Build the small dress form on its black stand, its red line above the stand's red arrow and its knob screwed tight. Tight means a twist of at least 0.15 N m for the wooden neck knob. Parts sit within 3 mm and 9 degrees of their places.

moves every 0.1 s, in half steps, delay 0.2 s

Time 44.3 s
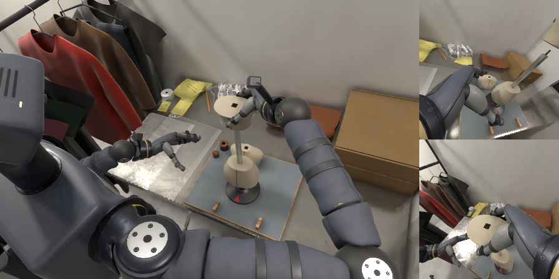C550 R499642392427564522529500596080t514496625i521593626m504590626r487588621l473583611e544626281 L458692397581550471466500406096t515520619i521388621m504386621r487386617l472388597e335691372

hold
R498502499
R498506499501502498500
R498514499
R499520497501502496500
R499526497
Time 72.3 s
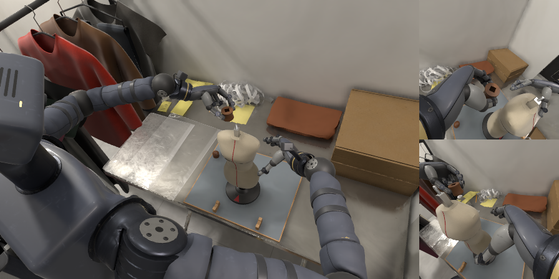C550 R518690387427566521527499596096t515482619i521611622m504613622r487613618l472611598e540645275 L492665418553564445428499430031t515478624i523432625m506432625r490458556l478458551e370651431

L519424449500538500500
L521438444500538500500
L520454439500538500500
L519478441498536499500
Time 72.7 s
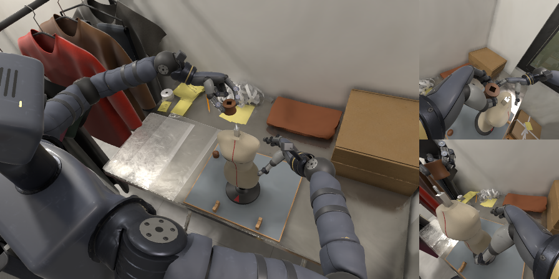C550 R518690387428566521527499596096t515482619i521611622m504613622r487613618l472611598e540645275 L496649406536564433412500453031t515478624i523432625m506432625r490458556l478458551e380643434

L518500451498532499500
L512514468500524500500
L506516483500514500500
L501510492500506500500
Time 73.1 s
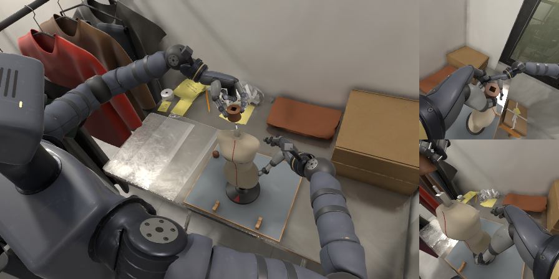C550 R519690387427566521527499596096t515482619i521611622m504613622r487613618l472611598e540645275 L499647396519564426403500474031t515478624i523432625m506432625r490458556l478458551e390644432

hold
hold
hold
L500504500501498498500
L500508500t501473492m500513496r500499500
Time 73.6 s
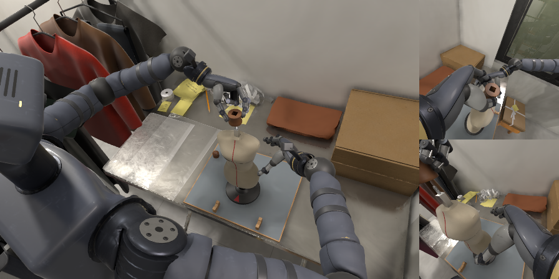C550 R518690387428566521527499596096t515482619i521611622m504613622r487613618l472611598e540645275 L499649395517564425403500477031t515478624i523432625m506432625r490458556l478458551e391645431

L500514500503498499500
L500518500503498497500
L500526500
L500530500501498498500
